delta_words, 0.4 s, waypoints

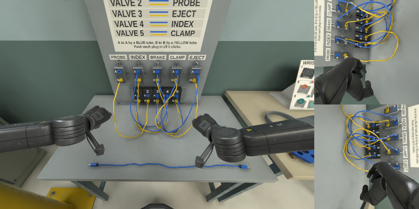R 221 435 318, 51 76 41, -58 -5 81, 13, tips 17 27 106, 17 67 108, 6 43 74, -10 40 66, -21 39 60. L -271 416 345, -51 77 39, -58 3 -82, 13, tips 17 -27 106, 17 -67 108, 6 -44 74, -10 -40 66, -21 -39 60. Base. Head 0 38. Camera 560, 0 66 75, 100 0 0

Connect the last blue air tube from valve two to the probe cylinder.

R right 141 down 34 near 49 tipnear 1 cw 30 tipright 4 open 1t500500500i500500500m500500500r500500500l500500500 L left 19 down 56 near 64 ccw 24 tipleft 4 close 1t500500500i500500500m500500500r500500500l500500500 B500500500
